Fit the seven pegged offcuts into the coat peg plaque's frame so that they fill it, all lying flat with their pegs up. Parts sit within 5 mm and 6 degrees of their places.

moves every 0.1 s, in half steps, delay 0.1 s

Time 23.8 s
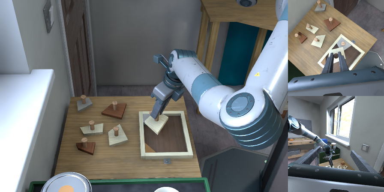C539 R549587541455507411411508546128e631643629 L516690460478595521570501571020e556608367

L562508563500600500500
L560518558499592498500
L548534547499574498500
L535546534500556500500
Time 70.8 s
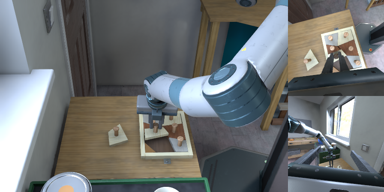C539 R549587541455507411411508546128e631643629 L515701455503594534600499494020e546593367

L503506497
L503510497
L502512499
L503512501
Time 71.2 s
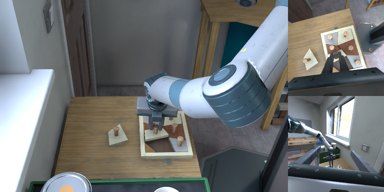C539 R549587541455507411411508546128e631643629 L515702454503594534600499494020e546593367

L501512502
L501510502
L501510502
L501508502
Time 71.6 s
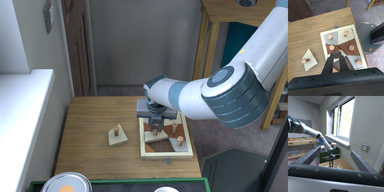C539 R548587541455507411411508546128e631643629 L515704455503594534600499494020e546594368

L501506502
hold
hold
hold
L503500501500502500518
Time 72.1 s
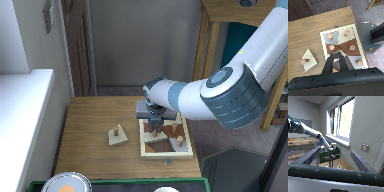C539 R549587541455507411411508546128e631643629 L515706455502594534600499494020e545595368

hold
hold
hold
L503492501
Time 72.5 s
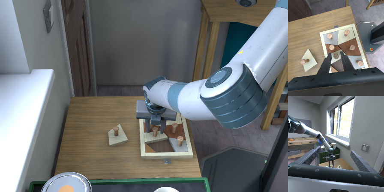C539 R548587541455507411411508546128e631643629 L515706455503594534600499494038e545595369

L503484501
L502472499
L500458500500498500500
L489454499500492500500
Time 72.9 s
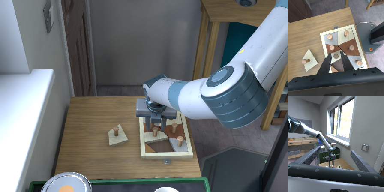C539 R548587541455507411411508546128e631643629 L515703455503594534600499493038e545594368

L471460502500480500500
L442474503498462501514
L408486504498442501500
L380494503498426501518e470512529
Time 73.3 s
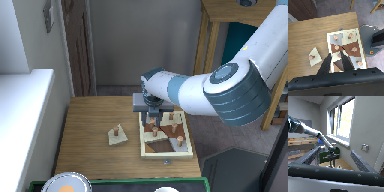C539 R549587541455507411411508546128e631643629 L510698455500594534600499503038e546592367

L365498502496416501500
L369498500496418501500
L388498500496430501500
L420500500498448501500
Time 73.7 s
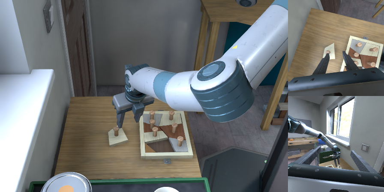C539 R548587541455507411411508546128e631643629 L487698456484595528587499550056e541595372

L451500500498468501500
L477502500
L492500501499494503500
hold
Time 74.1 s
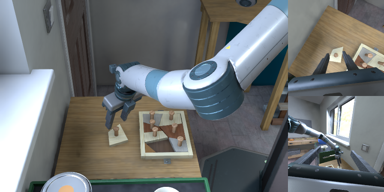C539 R548587541455507411411508546128e631643629 L479698455480595524576499565056e538597377

hold
hold
hold
L502514499500498500500
L501530497502498499488
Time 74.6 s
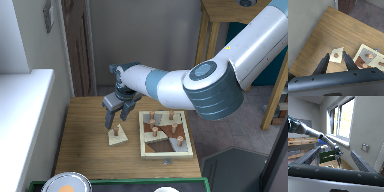C539 R549587541455507411411508546128e631643629 L478698456479595524576500566056e538598377

L501542497
L501542497
L504534499
L502524499
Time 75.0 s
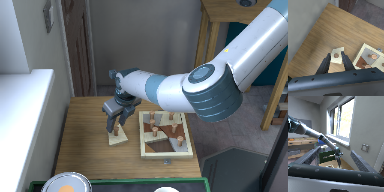C539 R548587541455507411411508546128e631643629 L478704455479595524575499566044e538601378

hold
L503504501
hold
L503498501498500501460
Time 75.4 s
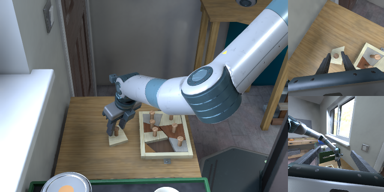C539 R549587541455507411411508546128e631643629 L478707455479595524575499566044e538602379

L502498499500500500460
L502498499500500500460
L502498499500500500490
L502496499500500500490
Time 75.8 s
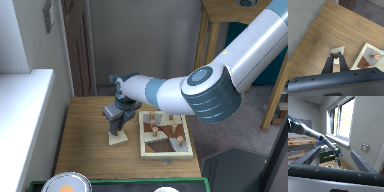C539 R549587541455507411411508546128e631643629 L478707455479595524575500566020e538602379

L502484499500500500490
L503468501
L503446501
L503430501
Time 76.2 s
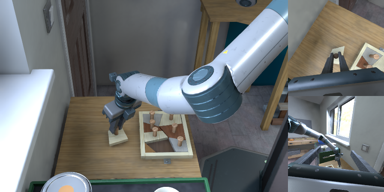C539 R548587541455507411411508546128e631643629 L478705455479595524575500566020e538602379

L503426501
L503432501
L503454501500500500500
hold
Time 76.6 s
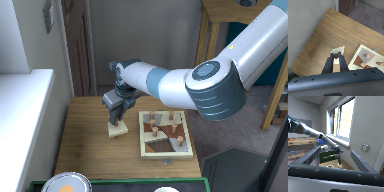C539 R549587541455507411411508546128e631643629 L479695455479595524575500566020e538597375

hold
L503496501
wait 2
L511494496500490500500e499494498
L523492492500478500500
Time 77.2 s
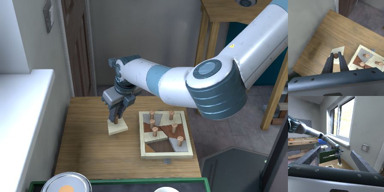C539 R548587541455507411411508546128e631643629 L478692455479595524575500566020e539595375

L545492484500456500500
L567492479500434500500
L584494473500418500500
L591494469501408502500
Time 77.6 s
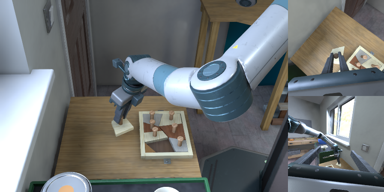C539 R548587541455507411411508546128e631643629 L484691453475595519560500580020e541595372

L596498467501400502500
L604498464500392500500e521534499
L606498464500390500500e515540507
L606498464498392501500e511544513
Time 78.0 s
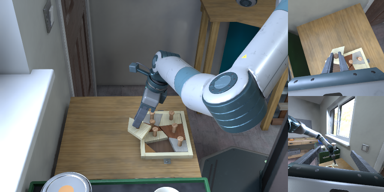C539 R549587541455507411411508546128e631643629 L500691447468595504509499600020e547599369

L595504468498404501500e510544516
L579512473498422501500
L555528481500446500500
L533546491500470500500
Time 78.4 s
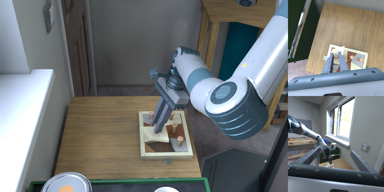C539 R549587541455507411411508546128e631643629 L515691441471595486455499589020e549605370

L516550497500486500500
L506544500
L504528501
L503512501500500500500
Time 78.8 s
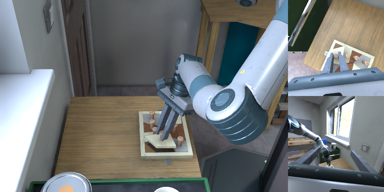C539 R548587541455507411411508546128e631643629 L519699440473595482443499582020e551611372

hold
hold
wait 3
L502500499
L499502498
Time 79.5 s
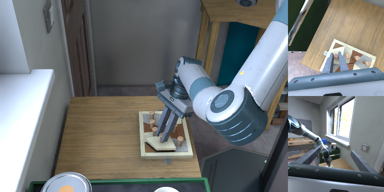C539 R549587541455507411411508546128e631643629 L519701440473595482443500582020e551612373

L499506498
L499508498
L502512499
L503512501
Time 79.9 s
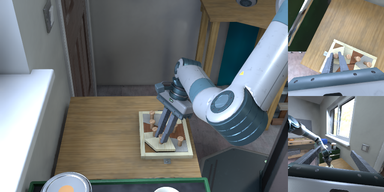C539 R549587541455507411411508546128e631643629 L519702440473595482443500582020e551612373

L503512501
L503512501
L502510499
L502510499
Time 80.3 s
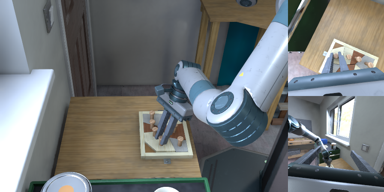C539 R549587541455507411411508546128e631643629 L519704440473595482443500582020e552613373

L502508499
hold
L502500499500500500500
hold
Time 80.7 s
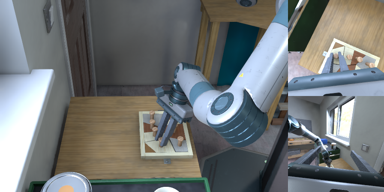C539 R549587541455507411411508546128e631643629 L519706440473595482443500582020e552614373

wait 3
L502500499
hold
hold
L502500499500500500518
hold
hold
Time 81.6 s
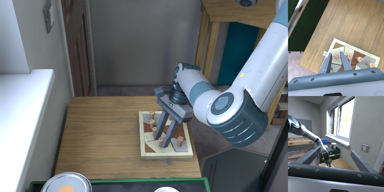C539 R549587541455507411411508546128e631643629 L519706440473595482443500582034e552614373

hold
L503490501
L503476501
L502452499
L502426499e487466487
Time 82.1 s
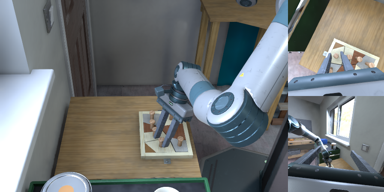C539 R549587541455507411411508546128e631643629 L519704440473595482443500582038e552613373

L508404499500500500532e486456484
L517390500e486454484
L526386502499500498540e488456483
L532386502499500498540e489460487
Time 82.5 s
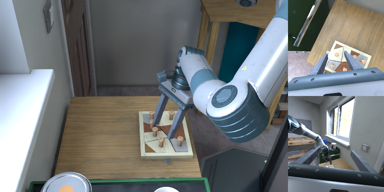C539 R548587541455507411411508546128e631643629 L520689440473595482443499582084e550607370

L532400502499500498536e490466491
L530420502e492476494
L524448502e493486498
L515472501
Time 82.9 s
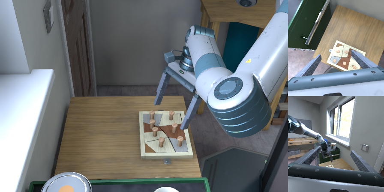C539 R549587541455507411411508546128e631643629 L525673440474595482443499582128e549601368

hold
hold
hold
hold
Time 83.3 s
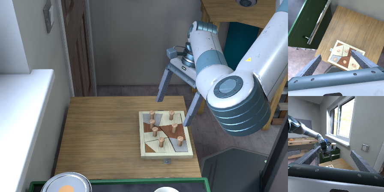C539 R548587541455507411411508546128e631643629 L526671440474595482443500582128e549600368

hold
hold
hold
hold
